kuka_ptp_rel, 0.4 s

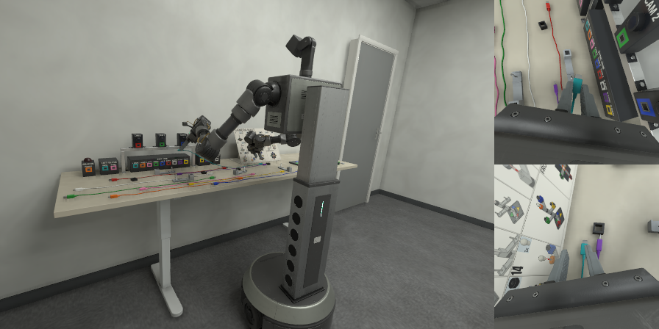R joints 46 -2 -72 64 30 -109 91, 596 -98 62, 27 -56 -78, -91 -42 -2, 31. L joints 20 32 -8 104 -10 -110 84, 531 514 159, 19 59 -78, 96 -28 3, 16. Torso joints 817. Base. Camera -923 872 429, 84 -48 -23, -48 -87 6

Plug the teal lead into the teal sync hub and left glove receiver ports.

R: PTP_REL {A1 0.33, A2 -2.57, A3 1.19, A4 -4.92, A5 -0.72, A6 1.24, A7 0.37}
L: PTP_REL {A1 0.11, A2 0.50, A3 0.44, A4 -1.15, A5 -0.03, A6 0.15, A7 -0.62}
L: GRIP(0.0)
